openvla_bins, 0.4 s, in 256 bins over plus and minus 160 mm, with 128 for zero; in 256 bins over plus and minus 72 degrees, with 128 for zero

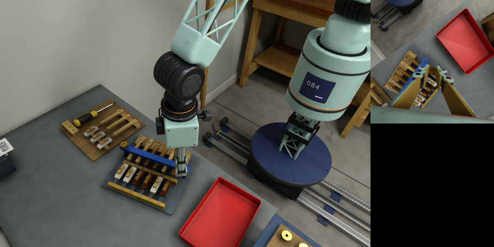R -15 133 794, -1 70 72, 11 71 -69, 23. Base. Camera 785, 1 -70 -72

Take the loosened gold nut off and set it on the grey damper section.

117 170 135 128 159 159 20 128 128 128
